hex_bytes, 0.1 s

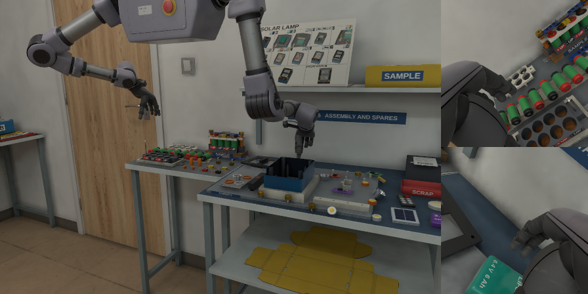R 325 372 1383, -5 100 8, 22 -7 97, 70, tips 15 4 124, 24 89 125, 5 89 125, -11 40 66, -27 37 60. L -333 203 1512, 0 100 0, -47 0 -88, 96, tips 15 12 123, 26 -105 124, 5 -106 125, -16 -106 122, -40 -102 103. Base. Camera 451, -1 23 97, 100 3 0

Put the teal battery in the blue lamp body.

7FB7FA8827FB7FD852456800800800800800800800800800800800800800800800800800800800800800000800800800800800800800800800800800800800800800800800800
